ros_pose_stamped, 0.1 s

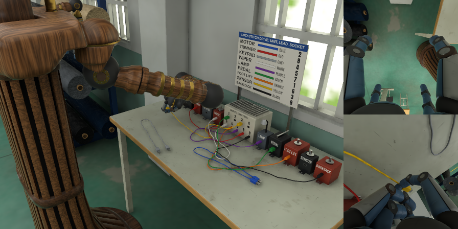R 666 102 846, 6 47 -88, 9 87 48, 0, tips 0 33 125, 9 0 164, -1 -29 69, -9 0 164. L 399 650 1162, 0 0 -100, 67 -74 0, 195, tips 0 110 179, 110 0 179, 0 -110 179, -110 0 179. Base. Camera -351 -1149 1640, 57 69 -45, 77 -64 -2
right_pose: {position: {x: 0.6656, y: 0.1017, z: 0.8457}, orientation: {x: 0.053, y: 0.968, z: 0.246, w: 0.016}}
right_gripper: {position: 0.0000}
right_thumb: {thumb_x: 0.0000, thumb_y: 0.0330, thumb_z: 0.1245}
right_index: {index_x: 0.0092, index_y: -0.0001, index_z: 0.1638}
right_middle: {middle_x: -0.0007, middle_y: -0.0288, middle_z: 0.0686}
right_ring: {ring_x: -0.0090, ring_y: -0.0001, ring_z: 0.1637}
left_pose: {position: {x: 0.3995, y: 0.6501, z: 1.1615}, orientation: {x: 0.933, y: 0.360, z: 0.000, w: 0.003}}
left_gripper: {position: 0.1954}
left_thumb: {thumb_x: 0.0000, thumb_y: 0.1097, thumb_z: 0.1788}
left_index: {index_x: 0.1098, index_y: 0.0000, index_z: 0.1788}
left_middle: {middle_x: 0.0000, middle_y: -0.1097, middle_z: 0.1789}
left_ring: {ring_x: -0.1098, ring_y: 0.0000, ring_z: 0.1788}
base: {forward: 0.0000, left: 0.0000, turn_left: 0.000}

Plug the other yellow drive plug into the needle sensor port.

right_pose: {position: {x: 0.6659, y: 0.1017, z: 0.8705}, orientation: {x: 0.053, y: 0.956, z: 0.289, w: 0.017}}
right_thumb: {thumb_x: 0.0000, thumb_y: 0.0335, thumb_z: 0.1230}
right_index: {index_x: -0.0043, index_y: -0.0001, index_z: 0.1526}
right_middle: {middle_x: 0.0006, middle_y: -0.0258, middle_z: 0.0591}
right_ring: {ring_x: 0.0044, ring_y: -0.0001, ring_z: 0.1526}
left_pose: {position: {x: 0.3995, y: 0.6500, z: 1.1616}, orientation: {x: 0.933, y: 0.360, z: 0.000, w: 0.002}}
base: {forward: -0.0002, left: 0.0000, turn_left: 0.000}
